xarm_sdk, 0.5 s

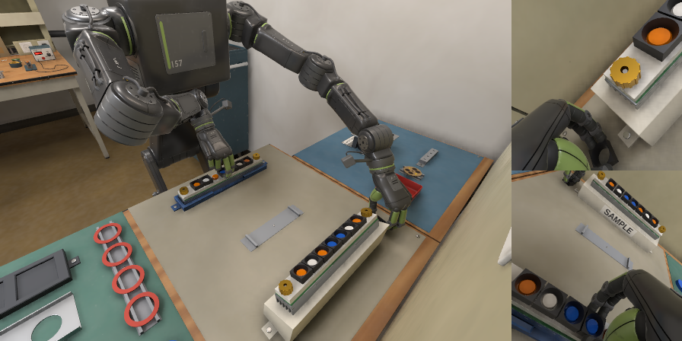R 273 -30 54, 2 1 -100, 100 -4 2, 24, tips 14 27 124, 23 65 125, 6 65 124, -10 43 56, -22 42 51. L 687 192 17, 0 0 -100, -97 24 0, 24, tips 15 -27 124, 23 -66 125, 6 -65 125, -9 -40 58, -21 -40 52. Base. Camera 793 -350 520, -60 52 -61, 65 76 1
right.set_servo_cartesian([273.1, -29.9, 54.0, 179.1, -0.7, 87.8])
right.set_gripper_position(209)
right.move_thumb(14.0, 26.6, 124.0)
right.move_index(23.3, 64.9, 125.2)
right.move_middle(5.7, 65.4, 124.0)
right.move_ring(-10.1, 43.2, 55.7)
right.move_little(-21.8, 41.9, 51.1)
left.set_servo_cartesian([687.3, 192.1, 17.3, -179.8, -0.1, -104.2])
left.set_gripper_position(213)
left.move_thumb(15.0, -26.5, 124.1)
left.move_index(23.3, -65.8, 125.2)
left.move_middle(5.8, -65.3, 125.4)
left.move_ring(-9.5, -39.8, 58.0)
left.move_little(-21.1, -39.9, 52.5)
base.move(0.0, 0.0, 0.0)

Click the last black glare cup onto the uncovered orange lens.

right.set_servo_cartesian([272.2, -30.0, 51.8, 180.0, -0.3, 89.0])
right.set_gripper_position(77)
right.move_thumb(17.1, 49.9, 116.5)
right.move_index(21.7, 52.0, 121.5)
right.move_middle(5.5, 53.9, 120.5)
right.move_ring(-10.2, 43.5, 55.5)
right.move_little(-21.4, 41.9, 51.0)
left.set_servo_cartesian([687.6, 191.7, 39.1, -179.8, -0.1, -104.2])
left.set_gripper_position(80)
left.move_thumb(18.1, -56.4, 113.1)
left.move_index(21.4, -50.4, 120.3)
left.move_middle(5.3, -49.8, 119.1)
left.move_ring(-10.2, -42.2, 56.2)
left.move_little(-21.0, -40.6, 51.1)
base.move(0.1, 0.0, 0.0)
